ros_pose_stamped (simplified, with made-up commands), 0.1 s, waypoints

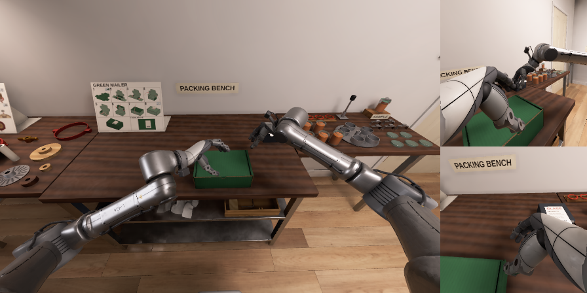R 725 -172 900, -5 58 -81, 96 -20 -20, 56, tips 12 11 134, 25 83 135, 6 83 135, -11 84 131. L 544 -17 958, 10 -68 -73, -83 35 -44, 79, tips 11 -3 134, 25 -99 135, 7 -99 136, -12 -99 132. Base. Camera 140 -3 1385, 75 -2 -66, -3 -100 0
right_pose: {position: {x: 0.7247, y: -0.1723, z: 0.9001}, orientation: {x: -0.755, y: -0.579, z: -0.167, w: 0.259}}
right_gripper: {position: 0.0555}
right_thumb: {thumb_x: 0.0122, thumb_y: 0.0112, thumb_z: 0.1336}
right_index: {index_x: 0.0249, index_y: 0.0830, index_z: 0.1353}
right_middle: {middle_x: 0.0063, middle_y: 0.0829, middle_z: 0.1352}
right_ring: {ring_x: -0.0113, ring_y: 0.0841, ring_z: 0.1313}
left_pose: {position: {x: 0.5442, y: -0.0171, z: 0.9581}, orientation: {x: 0.455, y: -0.810, z: 0.346, w: 0.132}}
left_gripper: {position: 0.0793}
left_thumb: {thumb_x: 0.0108, thumb_y: -0.0035, thumb_z: 0.1342}
left_index: {index_x: 0.0252, index_y: -0.0990, index_z: 0.1353}
left_middle: {middle_x: 0.0067, middle_y: -0.0989, middle_z: 0.1357}
left_ring: {ring_x: -0.0119, ring_y: -0.0994, ring_z: 0.1316}
base: {forward: 0.0000, left: 0.0000, turn_left: 0.000}

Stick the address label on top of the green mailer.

right_pose: {position: {x: 0.7287, y: -0.1879, z: 0.8957}, orientation: {x: -0.766, y: -0.596, z: -0.158, w: 0.180}}
right_gripper: {position: 0.0499}
right_thumb: {thumb_x: 0.0132, thumb_y: 0.0182, thumb_z: 0.1336}
right_index: {index_x: 0.0250, index_y: 0.0841, index_z: 0.1353}
right_middle: {middle_x: 0.0063, middle_y: 0.0825, middle_z: 0.1344}
right_ring: {ring_x: -0.0113, ring_y: 0.0842, ring_z: 0.1313}
left_pose: {position: {x: 0.5443, y: -0.0171, z: 0.9581}, orientation: {x: 0.455, y: -0.810, z: 0.346, w: 0.132}}
left_gripper: {position: 0.0795}
left_thumb: {thumb_x: 0.0113, thumb_y: -0.0031, thumb_z: 0.1342}
left_index: {index_x: 0.0252, index_y: -0.0992, index_z: 0.1353}
left_middle: {middle_x: 0.0067, middle_y: -0.0991, middle_z: 0.1357}
left_ring: {ring_x: -0.0119, ring_y: -0.0995, ring_z: 0.1316}
base: {forward: 0.0003, left: 0.0001, turn_left: 0.000}
